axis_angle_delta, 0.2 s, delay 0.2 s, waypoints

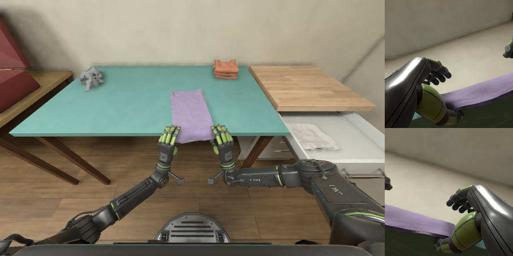R 473 -89 803, 88 43 17, -16 -8 98, 67, tips 15 5 124, 21 88 125, 4 88 126, -13 89 122, -28 90 109. L 472 63 799, 90 -40 16, 15 -6 -99, 67, tips 15 -5 124, 21 -88 125, 4 -88 125, -12 -88 122, -28 -90 109. Base. Head 0 48. Camera 100 0 1253, 67 0 -74, 0 -100 0

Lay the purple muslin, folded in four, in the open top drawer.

right position: -0.9 0.0 0.3; rotation: 0.01 1.00 0.07 0.5; gripper: 6.7; thumb: 0.0 0.1 0.0; index: 0.0 0.0 0.0; middle: 0.0 0.0 0.0; ring: 0.0 0.0 0.0; little: 0.0 0.0 0.0
left position: -0.9 0.0 0.4; rotation: -1.00 -0.05 -0.05 0.5; gripper: 6.7; thumb: 0.0 0.0 0.0; index: 0.0 0.0 0.0; middle: 0.0 0.0 0.0; ring: 0.0 0.0 0.0; little: 0.0 0.0 0.0
base: 0.0 0.0 0.0
